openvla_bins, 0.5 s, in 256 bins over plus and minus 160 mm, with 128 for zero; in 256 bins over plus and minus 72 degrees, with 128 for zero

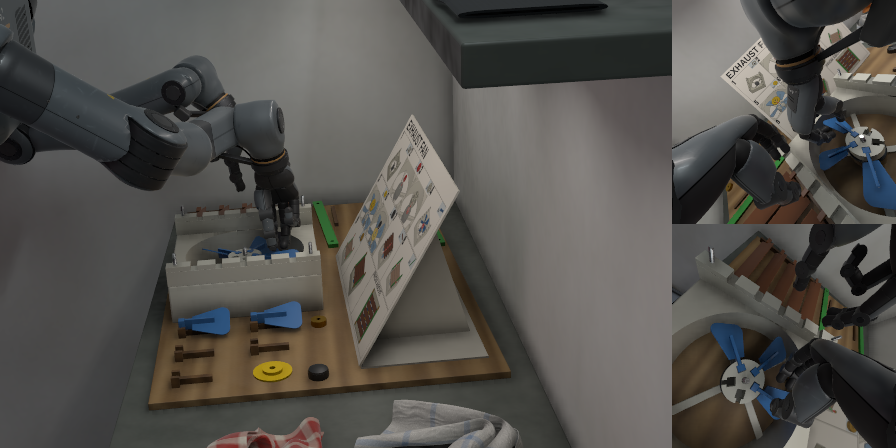R -107 30 1755, 7 100 -4, 19 3 98, 23, tips 17 27 123, 25 66 124, 6 66 125, -13 40 67. L -145 -73 1835, 6 93 36, -98 -2 20, 43, tips 17 -17 124, 26 -77 125, 6 -77 124, -13 -40 67. Base. Camera 741, -5 -93 -36

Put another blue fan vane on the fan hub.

93 108 59 170 103 119 81 128 126 128 128 131 128 128 131 128 128 128 128 128 128 128 128 128 128 116 128 128 128 128 128 128 128 128 128 128 128 128 128 128 128
